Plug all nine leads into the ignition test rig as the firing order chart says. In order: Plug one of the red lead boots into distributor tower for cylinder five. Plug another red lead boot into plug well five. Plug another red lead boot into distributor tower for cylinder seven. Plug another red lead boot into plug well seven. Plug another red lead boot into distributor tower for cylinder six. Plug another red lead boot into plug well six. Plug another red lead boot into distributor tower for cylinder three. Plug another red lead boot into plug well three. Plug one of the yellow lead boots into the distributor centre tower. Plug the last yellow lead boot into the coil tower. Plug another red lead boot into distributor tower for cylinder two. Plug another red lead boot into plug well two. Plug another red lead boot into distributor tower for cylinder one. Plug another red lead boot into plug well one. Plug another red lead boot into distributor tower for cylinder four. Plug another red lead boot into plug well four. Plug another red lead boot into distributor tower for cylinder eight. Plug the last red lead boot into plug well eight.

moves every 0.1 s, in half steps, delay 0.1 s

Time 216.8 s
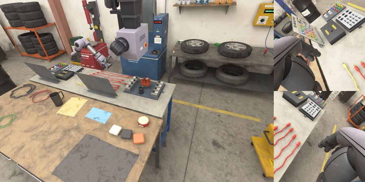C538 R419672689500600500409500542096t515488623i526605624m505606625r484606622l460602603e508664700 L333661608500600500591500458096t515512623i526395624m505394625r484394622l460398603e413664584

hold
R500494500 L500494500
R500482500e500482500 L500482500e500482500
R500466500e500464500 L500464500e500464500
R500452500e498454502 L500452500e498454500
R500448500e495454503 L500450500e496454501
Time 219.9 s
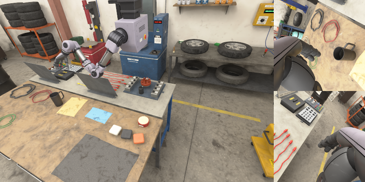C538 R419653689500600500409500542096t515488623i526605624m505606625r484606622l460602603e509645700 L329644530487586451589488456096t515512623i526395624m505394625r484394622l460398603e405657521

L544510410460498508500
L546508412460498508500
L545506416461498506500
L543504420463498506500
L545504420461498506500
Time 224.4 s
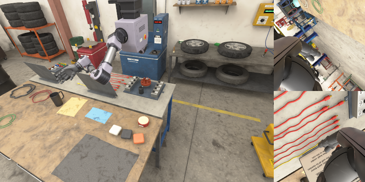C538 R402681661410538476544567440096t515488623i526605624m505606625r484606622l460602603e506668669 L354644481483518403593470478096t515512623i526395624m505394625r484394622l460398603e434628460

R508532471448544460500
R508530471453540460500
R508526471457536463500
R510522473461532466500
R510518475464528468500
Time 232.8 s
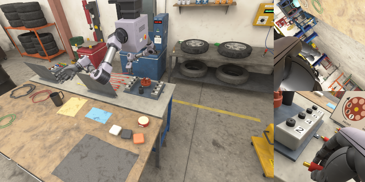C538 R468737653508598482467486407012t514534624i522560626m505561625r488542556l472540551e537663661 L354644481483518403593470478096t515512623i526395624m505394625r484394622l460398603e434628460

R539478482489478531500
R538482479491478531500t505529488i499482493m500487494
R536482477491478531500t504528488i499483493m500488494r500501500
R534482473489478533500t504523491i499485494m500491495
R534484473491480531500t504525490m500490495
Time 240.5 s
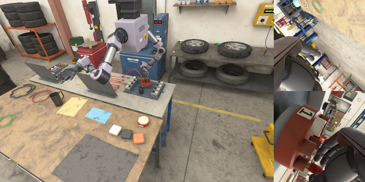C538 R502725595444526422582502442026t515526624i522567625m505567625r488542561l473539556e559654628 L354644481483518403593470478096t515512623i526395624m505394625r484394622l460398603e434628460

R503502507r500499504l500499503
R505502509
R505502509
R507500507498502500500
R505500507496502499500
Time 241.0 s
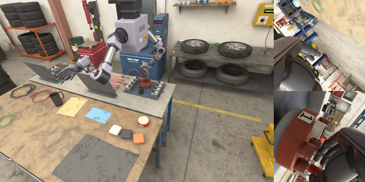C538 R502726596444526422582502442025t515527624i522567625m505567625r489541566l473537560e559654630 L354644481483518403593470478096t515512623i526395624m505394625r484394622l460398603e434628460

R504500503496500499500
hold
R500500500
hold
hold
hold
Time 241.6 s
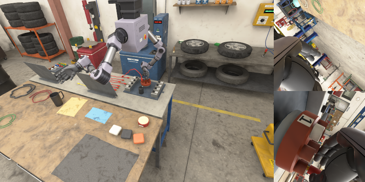C538 R503726597443524421581501442025t515527624i522567625m505567625r489541566l473537560e559654630 L354644481483518403593470478096t515512623i526395624m505394625r484394622l460398603e434628460

R493500491495500491500
R487500482493498483500
R485500481494498487500
R490498488
R497500495
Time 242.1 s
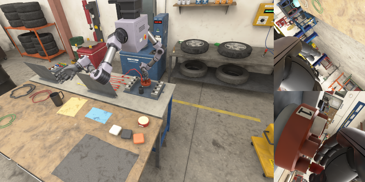C538 R501726594446526420582492443025t515527624i522567625m505567625r489541566l473537560e556656628 L354644481483518403593470478096t515512623i526395624m505394625r484394622l460398603e434628460

R498500498
hold
hold
Rt500502500i500498500m500499500
Rt500505500i500495500m500496500
hold
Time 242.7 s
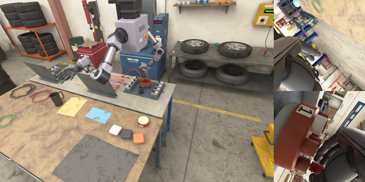C538 R501726594446526420582492443021t515529624i522565625m505565625r489541566l473537560e556656628 L354644481483518403593470478096t515512623i526395624m505394625r484394622l460398603e434628460

Rt500504500i499495500m500496500
Rt500499500i499495500m500496500
Rm500496501
Ri500500499m500495500
Rt500502500i500498500m500499500
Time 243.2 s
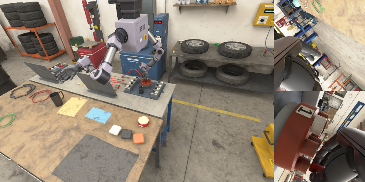C538 R501726594446526420582492443016t515529625i522560626m505559626r489541566l473537560e556656628 L354644481483518403593470478096t515512623i526395624m505394625r484394622l460398603e434628460

Rt501514496i499492498m500495497r500500499l500500499
Rt502526491i499485495m500490494r500500497l500500497
Rt504533486i499482492m500485492
Rt504531486r500500497l500500497
Rt504531486i499482492r500500497
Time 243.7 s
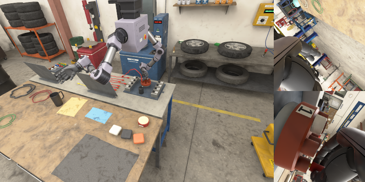C538 R501726594446526420582492443011t515532624i521559625m505559625r489541563l473537556e556656628 L354644481483518403593470478096t515512623i526395624m505394625r484394622l460398603e434628460

Rl500500498
Rr500500497l500500498
hold
R502502500503500507500r500501497l500501498
R502504500506500515500
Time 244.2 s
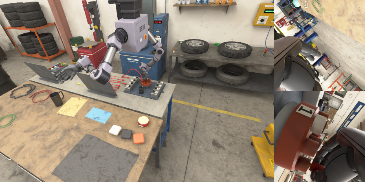C538 R501726594446525420582494443011t515533624i522559625m505559625r488541558l473538553e556656628 L354644481483518403593470478096t515512623i526395624m505394625r484394622l460398603e434628460

R502506502
R499510504r500501498l500501499
R495514503
R495516505502502500500
R495516505t506530487i498480492r500501500l500501499
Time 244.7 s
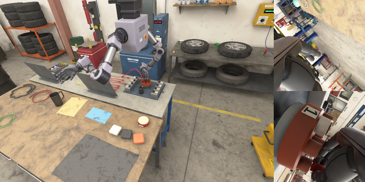C538 R501727594444523420582498442011t513533624i522560626m505559625r488542556l472539552e556656628 L354644481483518403593470478096t515512623i526395624m505394625r484394622l460398603e434628460

R495514507t505530487i498481493
R493512507
R495510505
R498502502
R502496498
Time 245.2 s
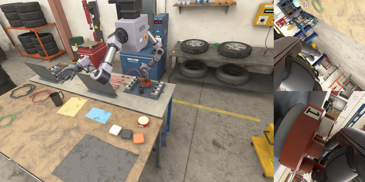C538 R501727594444524421581498442011t514534624i522560626m505560625r488543556l472540551e556656628 L354644481483518403593470478096t515512623i526395624m505394625r484394622l460398603e434628460

R502494498
hold
hold
L500500500
hold
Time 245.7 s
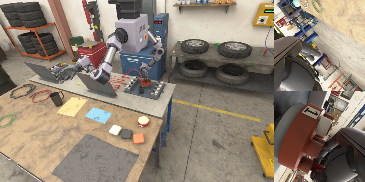C538 R501727594444525421581499442011t515533624i522560626m505559625r488543556l472540551e557656627 L354644481483518403593470478096t515512623i526395624m505394625r484394622l460398603e434628460

Rt501516495i499490497m500492497
Rt499500500i500499500m500499500
Rt500499500i500501500m500501500
hold
Rt499501499i500501499m500501499
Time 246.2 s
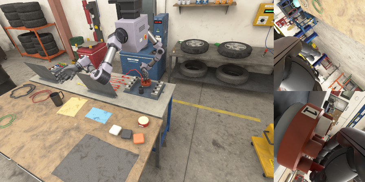C538 R501727593444524421581499442016t516530624i522561626m505560625r488543556l472540551e557656627 L354644481483518403593470478096t515512623i526395624m505394625r484394622l460398603e434628460

Rt499500500i500501500m500501500
Rt499496500i500505500m500505500
Ri501505500r500498504l500499504
Rr500499505
Rt501500500i500501499r500499505l500499505
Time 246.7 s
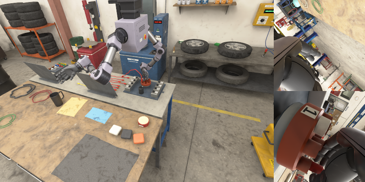C538 R501727593444524421581499442024t515527624i522567626m505565625r488542559l473539554e557656627 L354644481483518403593470478096t515512623i526395624m505394625r484394622l460398603e434628460

R505496509t500501500r500499505l500499504
R513486522t500501500i500499500r500499505l500499504
R528480545502498498500r500499504
R539480565
R542486583509494497500
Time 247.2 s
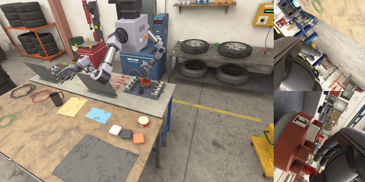C538 R506723602445526421582499443023t515528624i522566626m505566625r489540566l473538559e562652635 L354644481483518403593470478096t515512623i526395624m505394625r484394622l460398603e434628460

R536492597517486496500
R526496605525480494500
R520498604529478492500
R519500602531478493500
R517500602531478493500
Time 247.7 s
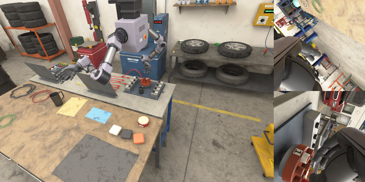C538 R514723628460546421590505457023t515528624i522566626m505566625r489540566l473538559e565644658 L354644481483518403593470478096t515512623i526395624m505394625r484394622l460398603e434628460

R515498599529478492500
R515498599529478492500
R515498599531478493500
R517496600531480493500
R517496602533480493500
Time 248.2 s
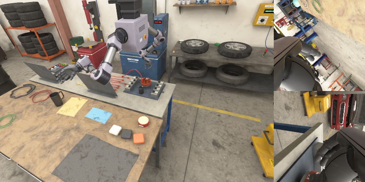C538 R519723655479569430597508478023t515528624i522566626m505566625r489540566l473538559e562635678 L354644481483518403593470478096t515512623i526395624m505394625r484394622l460398603e434628460

R517494600531478495500
R519492600531478493500
R521492602531478493500
R523492601529478492500
R524492595527478494500
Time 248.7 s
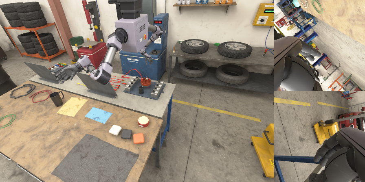C538 R525722682495586450600505499023t515528624i522566626m505566625r489540566l473538559e557623693 L354644481483518403593470478096t515512623i526395624m505394625r484394622l460398603e434628460

R524492583523480493500
R520492566517482495500
R514496543511488496500
hold
hold
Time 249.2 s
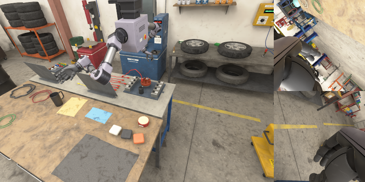C538 R530721697505592461599500513023t515528624i522566626m505566625r489540566l473538559e553617699 L354644481483518403593470478096t515512623i526395624m505394625r484394622l460398603e434628460

R500500500
hold
B500502503
B500506511
B500513523
B499521537
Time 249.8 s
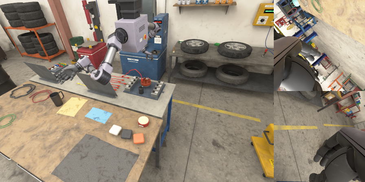C538 R527721697505592462599500514023t515528624i522566626m505566625r489540566l473538559e549617699 L356644477484518403593470480096t515512623i526395624m505394625r484394622l460398603e437628456

B499528549
B498534559
B498538567
B497541572
B497544577
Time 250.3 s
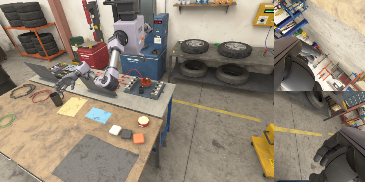C538 R498721686513592463594500534023t515528624i522566626m505566625r489540566l473538559e516617692 L373644437504518402595470498096t515512623i526395624m505394625r484394622l460398603e459628431

R500500498 B497546580
B497545580
B497543576
B497541573
B497537566
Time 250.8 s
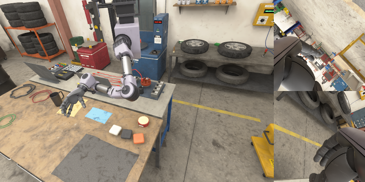C538 R460721662523592469581500559023t515528624i522566626m505566625r489540566l473538559e476617673 L412644388532518407592470525096t515512623i526395624m505394625r484394622l460398603e495628407

B498532557
B499527548
B499521537
B499514525
B500507512
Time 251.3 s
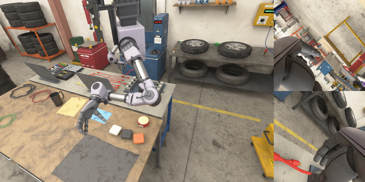C538 R441721642528592473569500573023t515528624i522566626m505566625r489540566l473538559e457617658 L442644364548518414586470541096t515512623i526395624m505394625r484394622l460398603e518628398

hold
hold
hold
hold
hold
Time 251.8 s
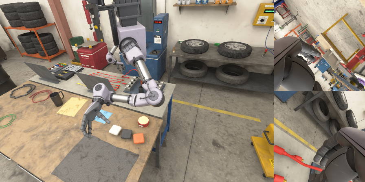C538 R440721641528592474568500573023t515528624i522566626m505566625r489540566l473538559e457617657 L444644362549518415585470543096t515512623i526395624m505394625r484394622l460398603e519628398

R500510514502494500500t500498500i500503500m500503500
R502518529504488501500t500497500i500504500m500504500
R502526537506484499500t500497500
R500528538506484499500
R499524532506486499500
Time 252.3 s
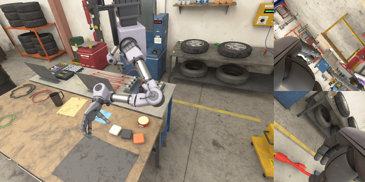C538 R440726648531593479560497580030t515525624i522569626m505569625r489540566l473538559e460621656 L444644362549518415585470543096t515512623i526395624m505394625r484394622l460398603e519628398

R500518526504488501500
hold
R501502504502498500500
hold
R500500500
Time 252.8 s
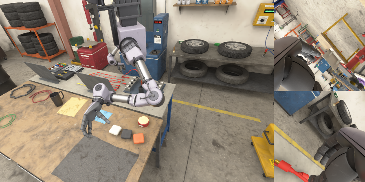C538 R441728651532593483556496583030t515524624i522570626m505570625r489540566l473538559e461623655 L444644362549518415585470543096t515512623i526395624m505394625r484394622l460398603e519628398

R498504502500502500500
R488526510498508500500
R479550521498516498500
R474568522496520497500
R475574520498516498500
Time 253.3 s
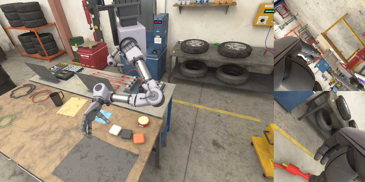C538 R437737655532592478564496577030t515524624i522570626m505570625r489540566l473538559e461635649 L444644362549518415585470543096t515512623i526395624m505394625r484394622l460398603e519628398

R489562508500508500500
R501548496500502500500
R507532495
R505524495
hold
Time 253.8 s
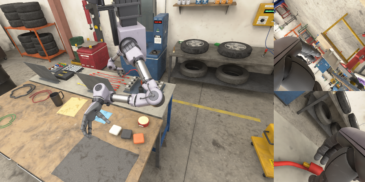C538 R436748655532592476566496575030t515524624i522570626m505570625r489540566l473538559e459646641 L444644362549518415585470543096t515512623i526395624m505394625r484394622l460398603e519628398

R500504500
hold
hold
Rt500502500i500497500m500498500
Rt500506500i499494500m500495500
Ri499494500m500495500
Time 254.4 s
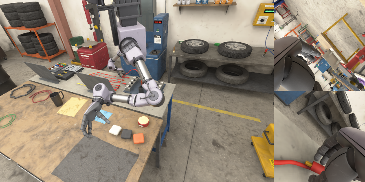C538 R436749655532592477566496575026t515527624i522567626m505567625r489540566l473538559e459646640 L444644362549518415585470543096t515512623i526395624m505394625r484394622l460398603e519628398

Rt500505500i499494500m500495500
Rt500504500i499494500m500495500
Rt500504500i499493500m500495500
Rt500499500i500498499m500495500
Rt500501500i500497499m500499500
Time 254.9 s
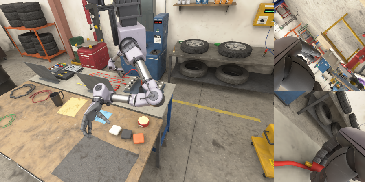C538 R436749655532592477566496575015t515530625i522560626m505560626r489540566l473538559e459646640 L444644362549518415585470543096t515512623i526395624m505394625r484394622l460398603e519628398

Rt501514496i499491497m500496498r500500499l500500499
Rt503527490i499486495m500491495r500500497l500500497
Rt504534485i499482493m500486493
Rr500500497l500500498
Rt505531486i498481492m500486493r500500497l500500498
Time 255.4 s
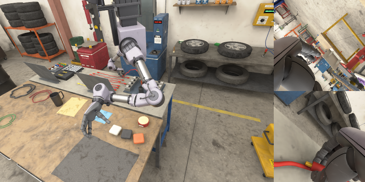C538 R436749655532592477566496575011t514533624i521559626m505559625r489540563l473538556e459646640 L444644362549518415585470543096t515512623i526395624m505394625r484394622l460398603e519628398

Rl500500498
Rr500500497l500500498
R500498500
R500480502r500501497l500501498
R500460502
R501444492496508501500
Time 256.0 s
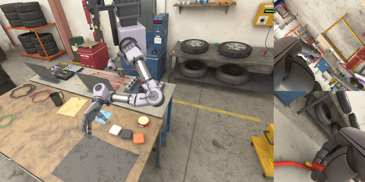C538 R436746655532592477566496575011t514533624i521559626m505559625r488541558l473539553e460643643 L444644362549518415585470543096t515512623i526395624m505394625r484394622l460398603e519628398

R508442477488518502500r500501498l500501498
R509448469481526503500
R507458469479530503500
R503466468479532503500
R503470466479532505500
